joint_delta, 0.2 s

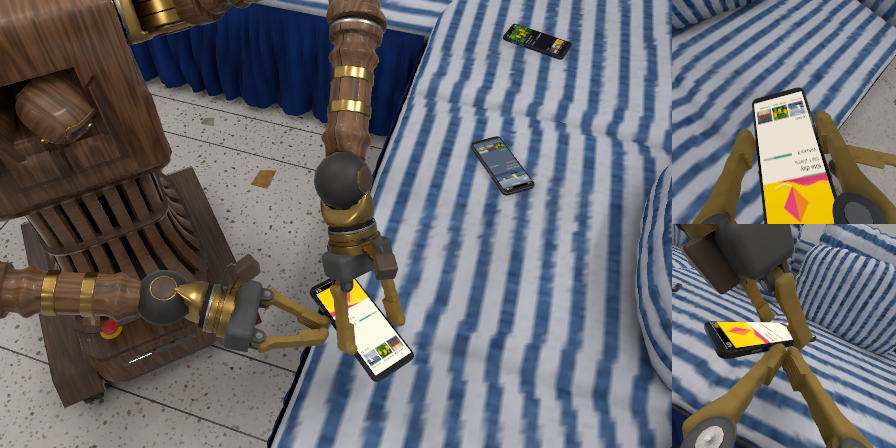R joints 80 -5 79 61 3 10 -99, 588 245 592, 52 82 -26, 85 -52 6, 0. L joints 124 43 35 94 82 28 72, 617 312 592, 61 -9 -79, 18 -95 24, 74. Torso joints 18. Camera 897 115 1279, -54 27 -80, 45 89 0

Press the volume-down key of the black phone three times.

R498496501496498501500500 L501500500500501501499491
